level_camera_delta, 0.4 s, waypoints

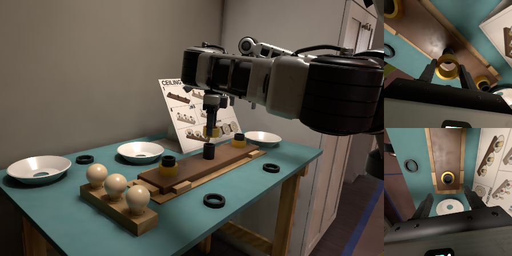R 199 171 1041, 0 100 0, -86 0 51, 74. L 76 238 898, 0 100 -1, 22 1 98, 53. Base. Camera 367, 1 25 97, 100 -6 0

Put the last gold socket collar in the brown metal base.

R500500500500500500500 L498518500500500500490 B500500500
